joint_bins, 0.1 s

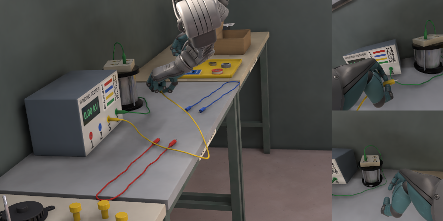R joints -22 72 -74 130 -62 -57 149, 130 -202 942, 14 46 -88, 95 -30 -1, 12, tips 17 28 106, 17 66 108, 7 43 74, -10 40 66. L joints -32 36 -64 112 -73 -67 126, 138 90 891, 31 -24 -92, -90 -38 -21, 2, tips 18 -34 106, 18 -57 107, 6 -45 63, -11 -43 56. Torso joints 574. Base. Camera -438 1814 1422, 29 -90 -31, -96 -28 -9

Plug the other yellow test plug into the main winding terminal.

128 128 128 128 128 128 128 31 128 128 128 128 128 128 128 128 128 128 128 128 132 129 124 138 128 123 106 1 128 130 129 128 126 129 128 128 128 128 128 128 128 128 128 128
